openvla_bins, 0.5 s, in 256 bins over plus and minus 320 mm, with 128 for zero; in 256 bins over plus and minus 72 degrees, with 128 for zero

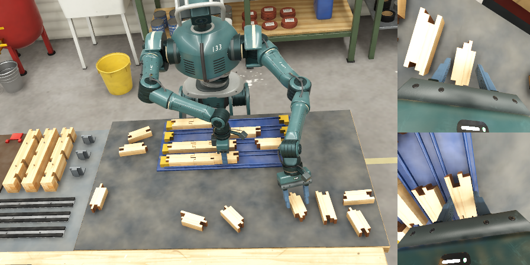R 107 98 1786, 13 73 68, -6 69 -73, 43. L 354 250 1578, 19 93 32, -98 21 -5, 59. Base. Camera 1332, -12 -72 -68

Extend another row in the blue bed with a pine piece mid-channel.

128 130 130 128 128 128 137 128 130 130 127 128 128 18 128 128 128
